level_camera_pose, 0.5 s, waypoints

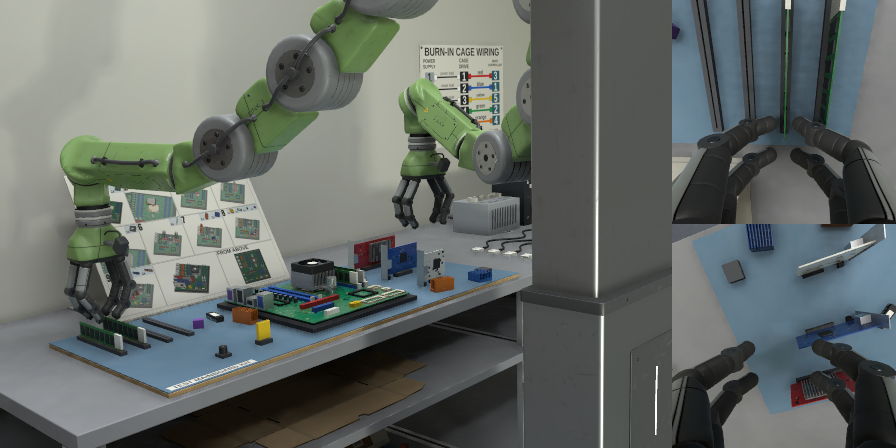R 177 278 1698, 0 100 0, -87 0 -48, 56, tips 19 -36 146, 18 36 147, -18 36 147, -18 -36 147. L -413 350 1320, 0 100 0, -71 0 -70, 14, tips 19 15 147, 18 -15 146, -18 -15 147, -18 15 147. Base. Camera 1258, -1 16 99, 100 4 0
R544570675500600500413500452056t500500500i500500500m500500500r500500500 L397588580500600500429500430014t500500500i500500500m500500500r500500500 B500500500

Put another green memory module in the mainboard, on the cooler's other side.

L397589580500600500429500429014t500499500i500501500
